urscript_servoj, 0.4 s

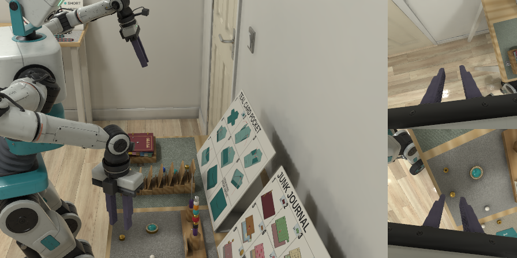R joints 60 125 -83 131 -89 65 -32, 184 -493 63, 0 0 -100, 64 -77 0, 36. L joints 86 53 -65 103 -96 93 23, 527 237 229, 31 -14 -94, -42 -91 0, 36. Torso joints 340. Base. Camera -60 -1413 865, 39 79 -48, 90 -43 2
servoj([1.0408, 2.1825, -1.4517, 2.2917, -1.5581, 1.1322, -0.5637]) # right
rq_move(184) # right
servoj([1.5049, 0.9165, -1.1376, 1.7944, -1.6735, 1.6309, 0.4076]) # left
rq_move(183) # left
set_torso([0.340])
set_base([0.000, 0.000, 0.0000])

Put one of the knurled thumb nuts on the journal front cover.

servoj([1.0138, 2.1344, -1.5233, 2.2698, -1.6257, 1.0546, -0.5313]) # right
servoj([1.5049, 0.9173, -1.1372, 1.7948, -1.6736, 1.6309, 0.4067]) # left
